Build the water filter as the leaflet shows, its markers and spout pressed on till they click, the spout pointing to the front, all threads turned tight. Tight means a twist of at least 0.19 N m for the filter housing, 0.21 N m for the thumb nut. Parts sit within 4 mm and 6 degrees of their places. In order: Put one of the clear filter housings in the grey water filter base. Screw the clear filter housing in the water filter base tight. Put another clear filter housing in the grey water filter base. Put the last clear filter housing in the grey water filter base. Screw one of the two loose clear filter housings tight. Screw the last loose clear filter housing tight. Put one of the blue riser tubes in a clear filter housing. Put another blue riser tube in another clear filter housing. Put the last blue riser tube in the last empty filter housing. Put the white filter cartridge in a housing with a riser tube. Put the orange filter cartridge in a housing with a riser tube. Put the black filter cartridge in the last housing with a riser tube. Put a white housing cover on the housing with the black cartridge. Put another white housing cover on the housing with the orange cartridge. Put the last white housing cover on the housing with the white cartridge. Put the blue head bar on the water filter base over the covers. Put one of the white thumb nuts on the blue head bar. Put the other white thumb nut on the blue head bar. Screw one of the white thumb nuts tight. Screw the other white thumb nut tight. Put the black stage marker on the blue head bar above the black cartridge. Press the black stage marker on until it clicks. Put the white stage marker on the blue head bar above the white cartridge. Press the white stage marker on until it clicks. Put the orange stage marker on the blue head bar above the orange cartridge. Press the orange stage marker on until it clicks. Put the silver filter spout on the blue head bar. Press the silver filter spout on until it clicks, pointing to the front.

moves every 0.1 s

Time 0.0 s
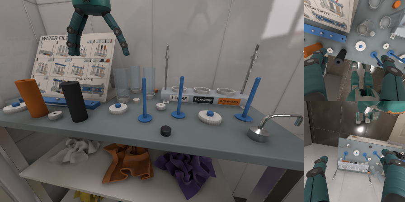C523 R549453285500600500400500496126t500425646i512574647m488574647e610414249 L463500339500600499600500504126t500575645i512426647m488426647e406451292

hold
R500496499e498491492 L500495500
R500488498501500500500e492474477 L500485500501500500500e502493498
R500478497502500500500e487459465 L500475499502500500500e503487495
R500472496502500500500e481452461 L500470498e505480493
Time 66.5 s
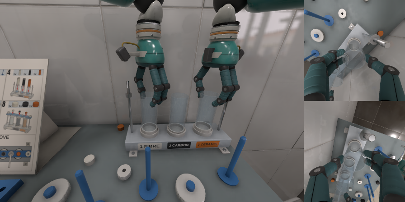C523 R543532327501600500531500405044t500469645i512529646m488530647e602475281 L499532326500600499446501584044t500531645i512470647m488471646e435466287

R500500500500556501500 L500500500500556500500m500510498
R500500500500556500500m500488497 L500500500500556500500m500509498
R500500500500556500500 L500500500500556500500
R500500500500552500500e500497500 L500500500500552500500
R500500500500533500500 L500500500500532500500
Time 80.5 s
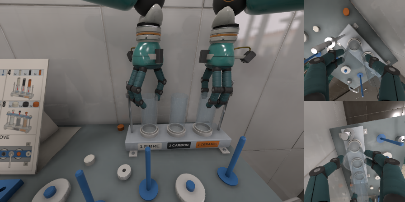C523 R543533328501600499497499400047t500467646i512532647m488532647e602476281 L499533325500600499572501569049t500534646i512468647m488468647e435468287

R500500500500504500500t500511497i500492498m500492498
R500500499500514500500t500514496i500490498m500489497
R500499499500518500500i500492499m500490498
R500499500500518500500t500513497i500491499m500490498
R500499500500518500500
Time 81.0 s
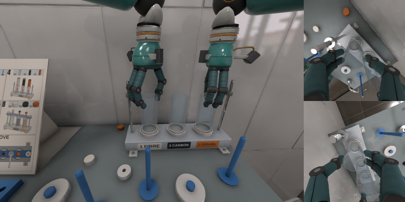C523 R543533327501600499472499404044t500469645i512529646m488530646e602476281 L499533325500600499572501569049t500534646i512468647m488468647e435468287

R500499500500519500500
R499500500500513500500
R499500500500506500500
hold
hold
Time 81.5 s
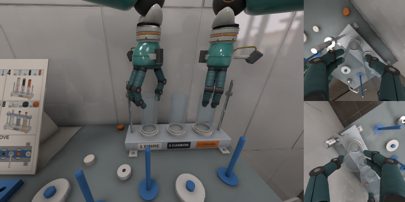C523 R543533327501600499459500409044t500469645i512529646m488530646e601476281 L499533325500600499572501569049t500534646i512467647m488468647e435468287

Lm500499500
L499500500500496500500
L499500500500477500500
L499500500500457500500
L500500500500448500500
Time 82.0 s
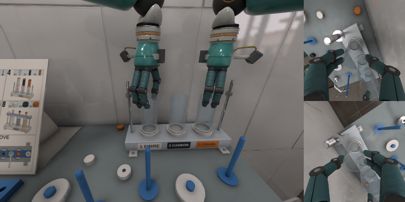C523 R543533327501600499460500409044t500469645i512529646m488530646e601476281 L499533325500600499536501593050t500534646i512467647m488468647e435468287

L500500500500447500500
L499500500500447500500
L499499500500446500500
L500499500500446500500
L500500500500446500500
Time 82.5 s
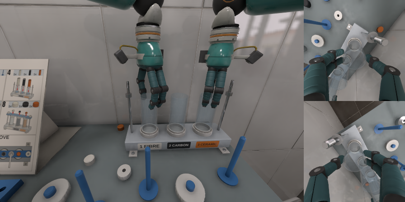C523 R543533327501600499460500409044t500469645i512529646m488530646e601476281 L499533325501600499442501581050t500535646i512467647m488468647e435467287

L499500500500445500500
L499500500499449500500i500505500m500504500
L500500500499469500500t500497499i500503499m500502499
L500500500500489500500t500492498i500506498m500505499
Lt500499500i500501500m500501500
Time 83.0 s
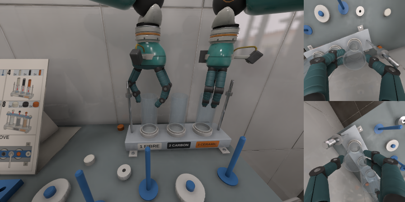C523 R543533327501600499460500409044t500469645i512529646m488530646e601476281 L498533325500600499406501535046t500533645i512470646m488469646e435466287

Lt500494499i500505499m500505499
Lt500490498i500509499m500509499
Lt500486497i500511498m500511498
L500500500500502500500
L500499500500514500500t500486497i500511498m500510498
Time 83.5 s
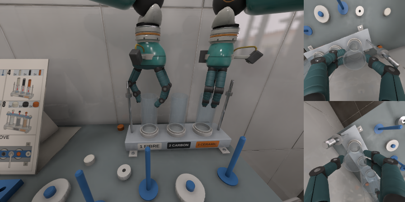C523 R543533327501600499459500409044t500469645i512529646m488530646e601476281 L498533325500600499408501538044t500532645i512471646m488471646e435466287

L500499500500528500500
L500499500500535500500
R500500500500500500500 L500500500500498500500
L500500500500484500500
hold
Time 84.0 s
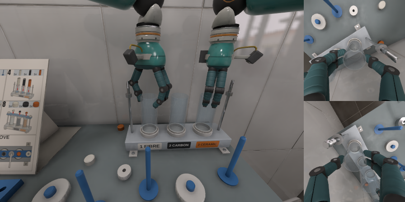C523 R543533327501600499461500408044t500469645i512529646m488530646e602476281 L499533325501600499415501553044t500532645i512472647m488471646e435467287

hold
hold
L500500500500507500500
L500500500500514500500
L500500500500517500500
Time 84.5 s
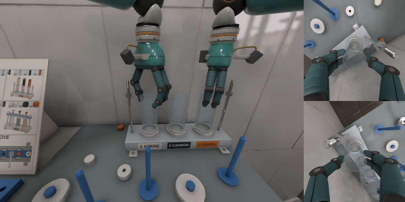C523 R543533327501600499461500408044t500469645i512529646m488530646e602476281 L499533325501600499423501564044t500532645i512471647m488471646e435467287

L500500500500516500500
L500500500500511500500
hold
hold
Rt500510498i500494499m500492499 Lt500490498i500509498m500507499
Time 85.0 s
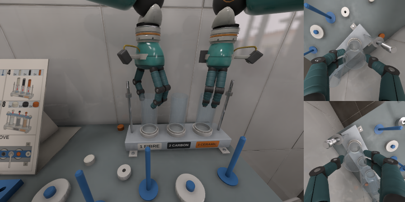C523 R543533327501600499461500408044t500469645i512529646m488531646e602476281 L499533325501600499431501572044t500532645i512471647m488471646e435467287

Rt500503500i500498500m500497500 Lt500497499i500503499m500502499
Rt500499500i500501500m500501500 Lt500501500i500499500m500499500
Rt500498500i500502500m500502500 Lt500502500i500498500m500498500
Rt500497500i500504500m500503500 Lt500503500i500497500m500497500
Rt500497500i500504500m500504500 Lt500504500i500496500m500496500
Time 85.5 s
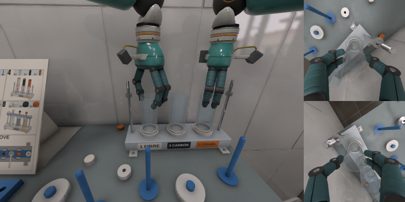C523 R543533327501600499460500408049t500466645i512532647m488533647e602476281 L499533325500600499432501573050t500535645i512468647m488469646e435467287

Rt500497500m500503500 Li500496500m500496500
Ri500504500 Lt500501500i500496500m500496500
hold
hold
L500498500
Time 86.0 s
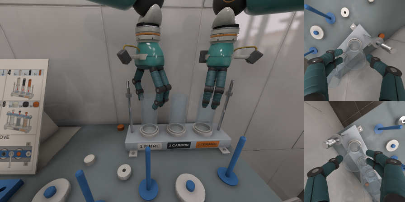C523 R543533327501600499459500409055t500463645i512536647m488535646e602476281 L498533325500600499432501573056t500537645i512464647m488465646e435467287

L500488500
R500498500 L499476500
R500489500 L497463499
R499480499t500504500i500496500m500496500 L492455497500502500500
R493476495500499500500t500512500i500488500m500488500 L479457494500505500500
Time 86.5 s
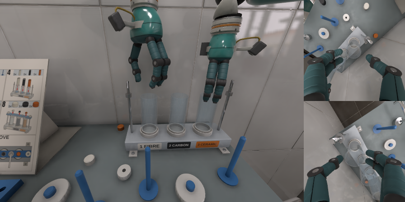C523 R543527327501600499460500409052t500465645i512535647m488534647e601474281 L496515325501600499433501575056t500537645i512464647m488465646e433459286

R485477489499497500500 L464469490500508500500
R470483480499494500500t500512500i500488500m500488500 L450480487500511500500
R457489472499491500500t500502500i500498500m500498500 L442490485500513500500
R451495467499489500500t500506498i500495499m500495499 L438499484499513500500
R450499466499488501500t500501500i500499500m500499500 L438504483499513500500
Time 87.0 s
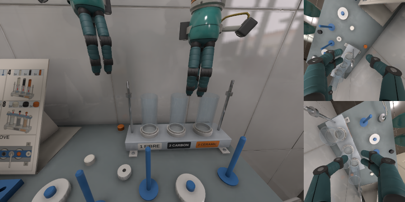C523 R523520314501600498474499404028t500477645i512523646m488522646e593471286 L467509317501600499451501587056t500537645i512464647m488465646e407454277

R449505465499487501500t500506499i500496499m500496499 L439507483500514501500
R449509464499486500500t500501501i500498500m500498500 L439507484500514501500
R450512465498484500500t500502500i500498500m500498500 L440505485500513500500
R450515465498483501500t500506498i500494499m500494499 L443503485500512500500
R450516466498483501500t500501500i500499500m500500501 L456501488499509500500
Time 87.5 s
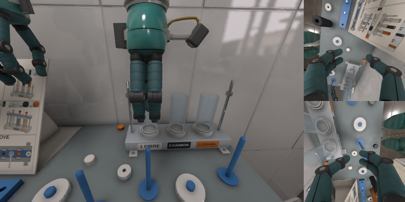C523 R496526294501600496503496400019t500482644i512518646m488518646e573475292 L435511309501600500473500596056t500537645i512464647m488465646e382456258

R451515466499484500500t500505498i500496499m500497499 L471501492499506501500
R453513468499485500500t500497502i500501501m500502501 L486500497500503501500
R456511470499487500500
R465508476499490501500i500502501 L500500500
R477506484499494501500
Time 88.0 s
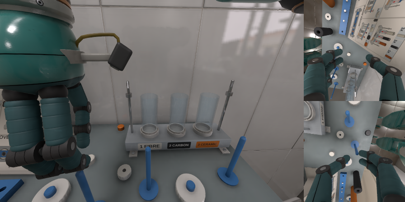C523 R473532279503600495526494404021t500481646i512519647m488519647e548478291 L430511307500600500477500597056t500537645i512464647m488465646e378456253

R489503493t500499500
R496500498500499500500
hold
R500500500
hold
